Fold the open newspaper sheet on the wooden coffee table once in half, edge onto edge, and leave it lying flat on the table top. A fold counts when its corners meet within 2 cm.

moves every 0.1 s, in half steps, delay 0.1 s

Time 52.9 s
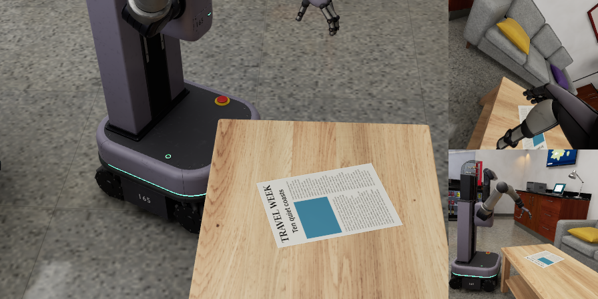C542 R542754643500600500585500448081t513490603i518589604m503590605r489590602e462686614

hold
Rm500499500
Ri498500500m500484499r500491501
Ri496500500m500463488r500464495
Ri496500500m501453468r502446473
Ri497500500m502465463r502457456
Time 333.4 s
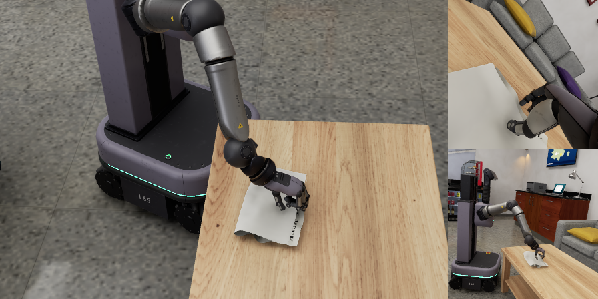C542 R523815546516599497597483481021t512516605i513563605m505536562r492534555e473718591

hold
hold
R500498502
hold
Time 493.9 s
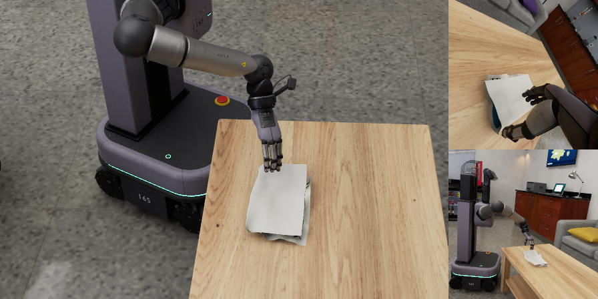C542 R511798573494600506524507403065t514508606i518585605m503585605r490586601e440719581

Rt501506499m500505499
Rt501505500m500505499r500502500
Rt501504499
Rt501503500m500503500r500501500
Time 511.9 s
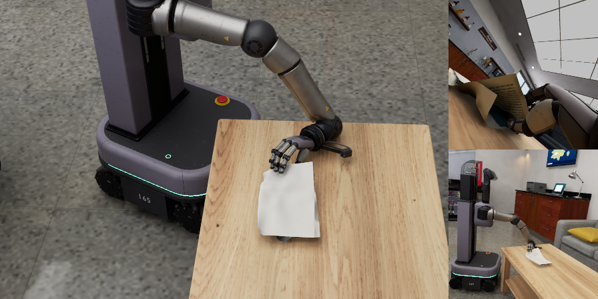C542 R519812572451549427455415473031t515517605i517559606m504561605r489560602e506754629

hold
hold
Rt500501500
hold
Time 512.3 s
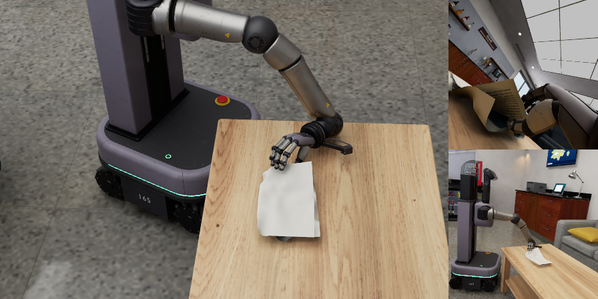C542 R519810572451549428455415473031t515517605i517559606m504561605r489560602e506753630

R500496502506498496500
R498494504514496493500
R499490510521492489500
R497490518525492485500
R499490524527490486500e496424492
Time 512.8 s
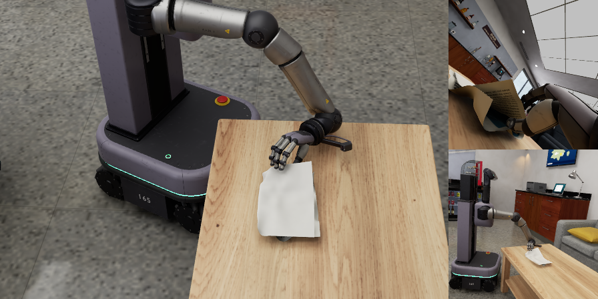C542 R519810573455556430453419465030t515517605i517559606m504561605r489560602e507745630

R498490530527492486500e491424487
R498488534527490486500e489426487
R496484538527490486500
R492480538529490486500
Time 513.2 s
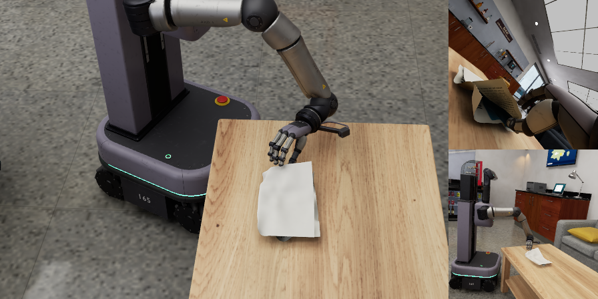C542 R519809578464570438449430451030t515518605i517559606m504561605r489560602e505732629

R488474537529492486500
R482470535529492486500
R476466533527492486500
R472468526527488488500
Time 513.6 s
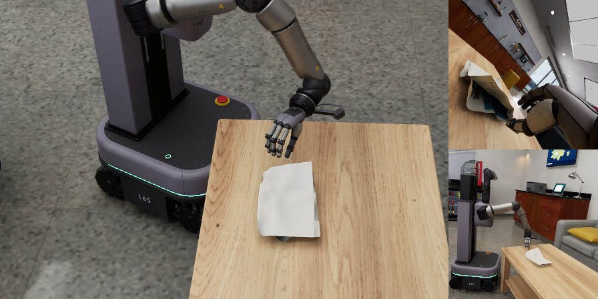C542 R517805584473581448446443438030t515518605i517559606m504561605r489560602e501718629

R471474520524480493500
R469480514524474499500
R469488510522470503500e463446488
R472492504522470505500
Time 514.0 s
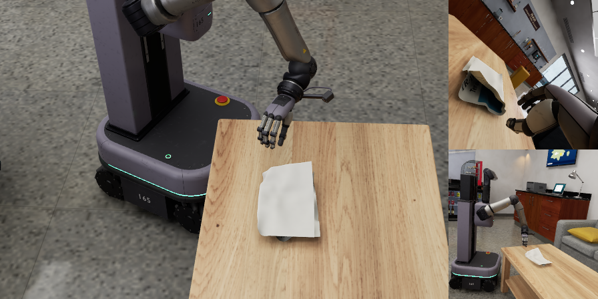C542 R513801587482589458452455425030t515518605i517559606m504561605r489560602e495707628

R474498500522468505500
R478500497522468503500e470462496
R482500495522468503500
R490500495518474503500
